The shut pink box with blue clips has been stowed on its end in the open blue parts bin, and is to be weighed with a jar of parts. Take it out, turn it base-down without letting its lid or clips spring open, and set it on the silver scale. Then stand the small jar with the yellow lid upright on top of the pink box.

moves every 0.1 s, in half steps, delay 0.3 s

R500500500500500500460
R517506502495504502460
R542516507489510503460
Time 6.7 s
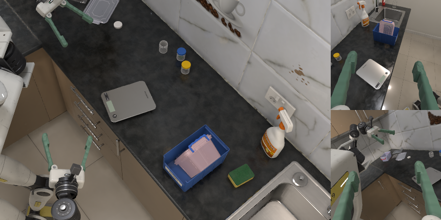C560 R439800397488510599596525509124e430850279 L437803505571550451440507421124e323813555

R568526510482516504500
R585532511477522505460
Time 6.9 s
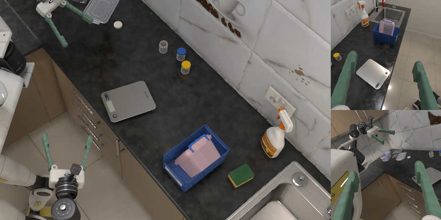C560 R440800397489512599596526508124e430849279 L437803505571550451440507421124e323813555

R593534513474526506460e532432495
R596538512473526508460e531426494
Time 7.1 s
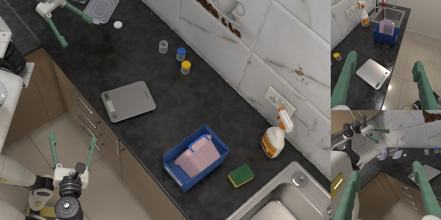C560 R447803398494518598596527501102e433846279 L437803505571550451440507421124e323813555

R597540510474526506500e529420498
R597542510474528506500e528424507
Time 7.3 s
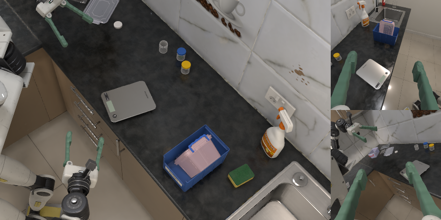C560 R457807400502527596595529490074e436839279 L437803505571550451440507421124e323813555

R599544511474530506500e531432519
R596546512475530504500e530430524
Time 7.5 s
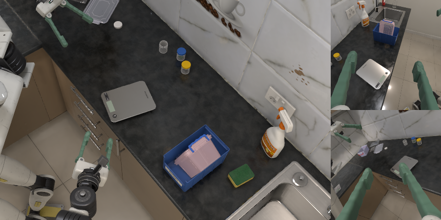C560 R468811401510537593593530478048e439831279 L437803505571550451440508421124e323813555

R596548512475530504500e529440530
R597550510476530503500
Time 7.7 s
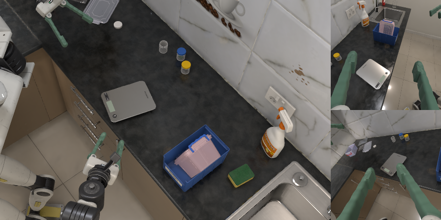C560 R481817403520548586588530463048e443824281 L437803505571550451440507421124e323813555

R594552511476530503500e530448549
R594554511476530503500e527444549
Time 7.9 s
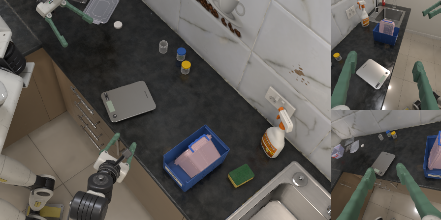C560 R489821404526554580584528454048e446817284 L437803505571550451440507421124e323813555

R595554509478530502500e526456560
R593554510479530500500
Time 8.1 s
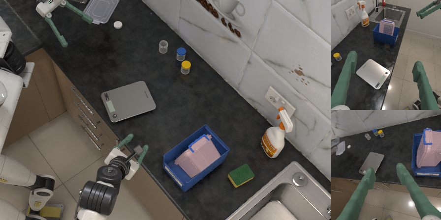C560 R500827405533561572578524443048e449812289 L437803505571550451440508421124e323813555

R590556511479530500500
R590558511479530500500
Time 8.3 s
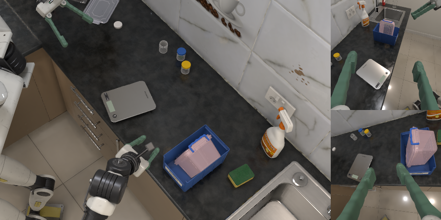C560 R513834406541568560570519431048e452807296 L437803505571550451440508421124e323813555

R579550510482528499500
R562540507485522498500
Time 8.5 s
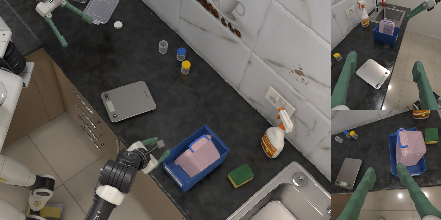C560 R520839407545572553564515425048e455805304 L437803505571550451440507421124e323813555

R539524503489514499500
R515510502
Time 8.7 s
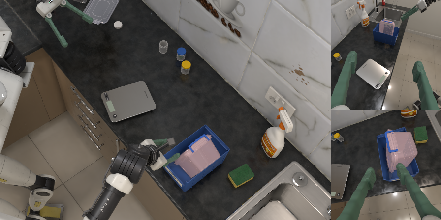C560 R529845408550575543556510418048e457803313 L437803505571550451440507421124e323813555

R502502501
hold
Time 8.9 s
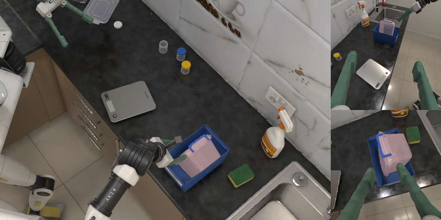C560 R534848408552577537551506414048e457801318 L437803505571550451440507421124e323813555

hold
hold
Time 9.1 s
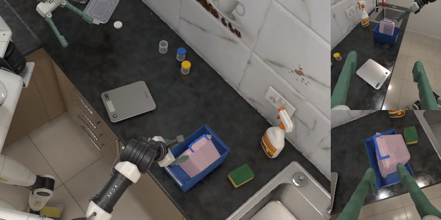C560 R534848408552577536551506414048e457801319 L437803505571550451440507421124e323813555

R510520508
R518538512
R523550517500502500500
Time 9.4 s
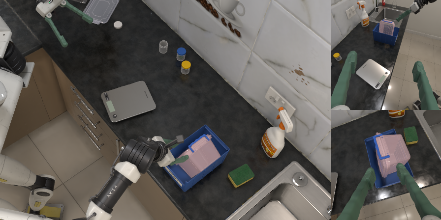C560 R534848408553577536551506414048e457801319 L437803505571550451440507421124e323813555

R524548518
R521544516
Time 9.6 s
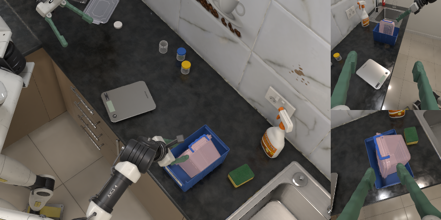C560 R535851409552577536551506414048e458803321 L437803505571550451440507421124e323813555

R520534513
R517526511
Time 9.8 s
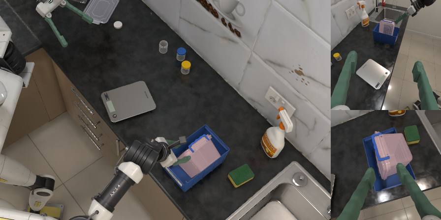C560 R538856411553577536550506414048e458806324 L437803505571550451440507421124e323813555

R513520509
R507512504
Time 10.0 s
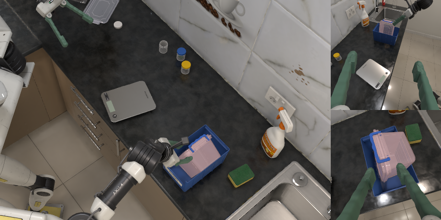C560 R541862413553577536550506414048e458808326 L437803505571550451440507421124e323813555

R502504501
hold
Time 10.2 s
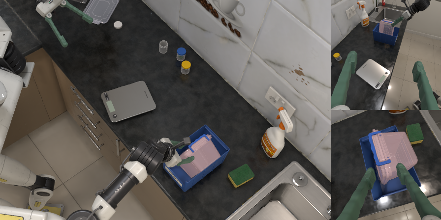C560 R542864414553577536550506414048e458809328 L437803505571550451440507421124e323813555

hold
R502500501500500500460
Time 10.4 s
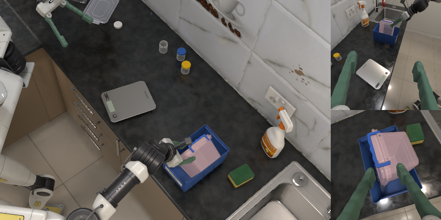C560 R543865414553577536550506414048e458809328 L437803505571550451440507421124e323813555

R504502502500500500460
R501502503500500500460
R500502500500500500460
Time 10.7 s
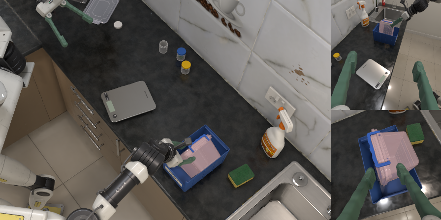C560 R543865414553577536550506414048e458809328 L437803505571550451440507421124e323813555

hold
hold
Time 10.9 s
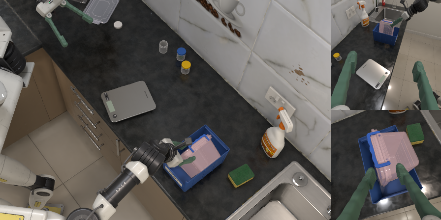C560 R543865415553577536550506414035e458809328 L437803505571550451440507421124e323813555

hold
R501498503
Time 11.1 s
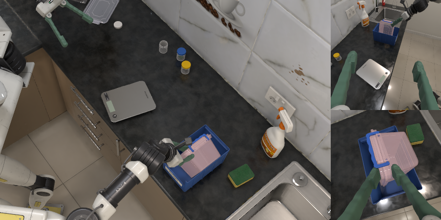C560 R543865414553577536550505414021e458809328 L437803505571550451440507421124e323813555

R501474503
R499442502
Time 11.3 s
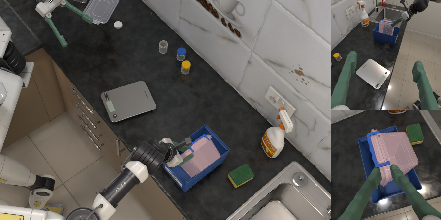C560 R543865414553577535550505414020e458809328 L437803505571550451440507421124e323813555

R500414500
R500404500
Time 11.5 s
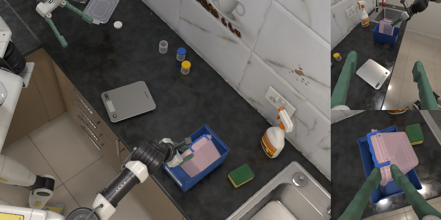C560 R543864415553577535550505414020e458808329 L437803505571550451440507421124e323813555

R500400500
R497402501
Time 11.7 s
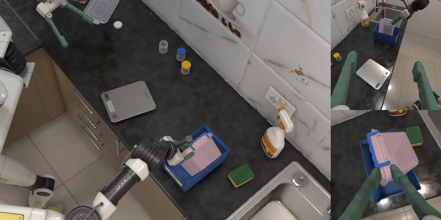C560 R543857415553577535550505414020e458802330 L437803505571550451440507421124e323813555

R487404511506502501500
R476414523512504502500
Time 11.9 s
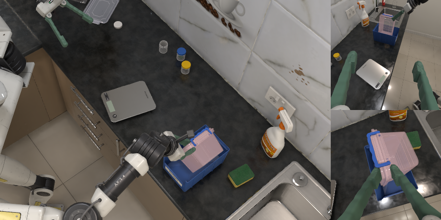C560 R543846415553577536550506414020e458795331 L437803505571550451440507421124e323813555

R455446539522506505500
R439480553531510510500
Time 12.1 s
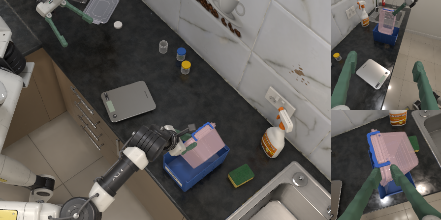C560 R543835415553577536550506414020e457789333 L437803505571550451440507421124e323813555

R433502559534510512500
R432510561535510510500
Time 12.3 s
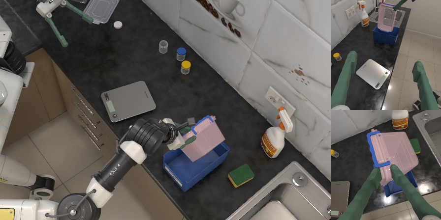C560 R539826418552576540548512413020e457788332 L437803505571550451440507421124e323813555

R429516562536510513500
R429522562535508515500
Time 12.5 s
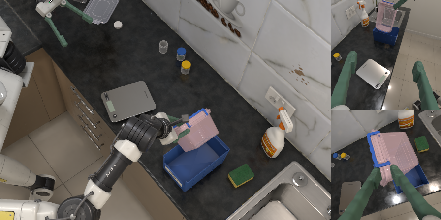C560 R532825425551572547543525413020e457793329 L437803505571550451440507421124e323813555

R429530562535506515500
R429540562533506514500
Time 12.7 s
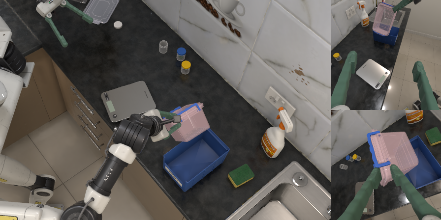C560 R524827431550568554539538416020e458801327 L437803505571550451440507421124e323813555

R430548560534506517500
R430552560533506518500
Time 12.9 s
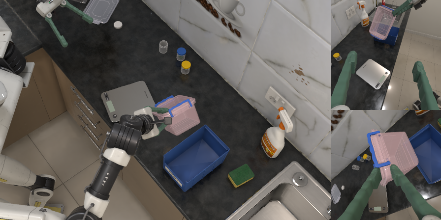C560 R516829438548563561534551421020e458810326 L437803505571550451440507421124e323813555

R430558560532504517500
R431564558532502517500
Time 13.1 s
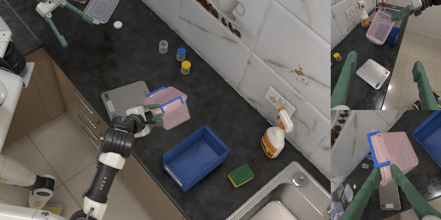C560 R509834445547557567528563427020e456821326 L437803505571550451440507421124e323813555

R435570556531502519500
R439574553529502518500
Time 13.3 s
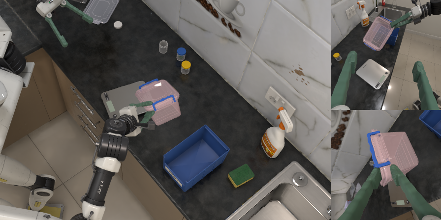C560 R501840451545552573522573435020e454832327 L437803505571550451440507421124e323813555

R442576550527500517500
R446578548529500518500
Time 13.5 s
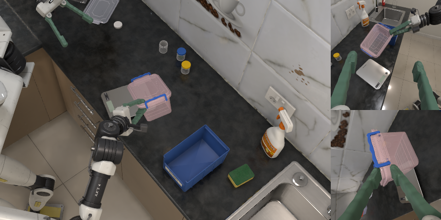C560 R493848458542546578516581444020e449844328 L437803505571550451440507421124e323813555

R459578541529500518500
R473578536527500517500
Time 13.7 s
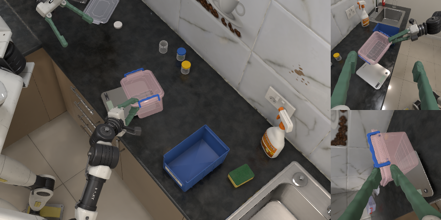C560 R487856464539541582509588452020e443855329 L437803505571550451440507421124e323813555

R490568526524500515500
R498556517518500512500
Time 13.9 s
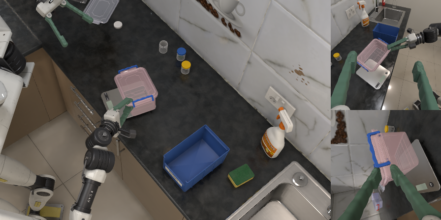C560 R481865469537534586502593462020e435865330 L437803505571550451440507421124e323813555

R501530507510500508500
R501508503
